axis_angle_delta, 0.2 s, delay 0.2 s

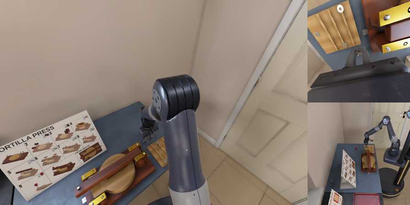R 476 48 921, 0 0 -100, -39 92 0, 20. Base. Camera 25 132 1566, 76 -20 -61, -25 -97 0

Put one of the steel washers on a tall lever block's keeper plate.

position: -1.9 6.4 4.6; rotation: 0.44 0.90 -0.04 0.2; gripper: 1.6
base: 0.0 0.0 0.0
